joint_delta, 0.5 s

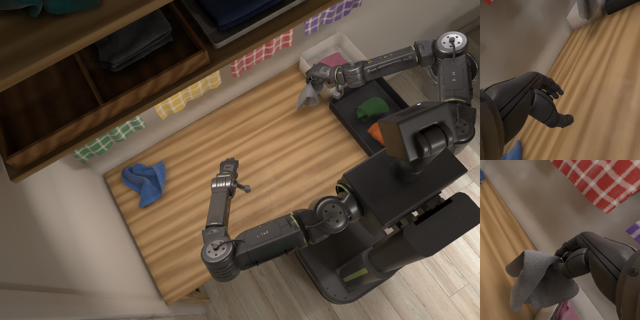R joints 85 49 -104 115 26 -42 72, 553 -95 1021, 27 15 -95, 85 42 31, 0, tips 13 36 102, 20 49 106, 3 48 105, -11 43 102, -23 43 92. L joints 105 85 -138 114 -98 19 173, 431 332 931, 6 -4 -100, -82 57 -7, 42, tips 12 -12 104, 18 -67 105, 3 -67 105, -10 -67 102, -23 -69 92. Torso joints 802. Base. Camera -59 452 2288, 36 -11 -93, -52 -85 -10

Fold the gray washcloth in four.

R575515492456684421436500t504527485i496480491m501491495r501499500l500499500 Lt500500500i500500500m500500500r500500500l500500500
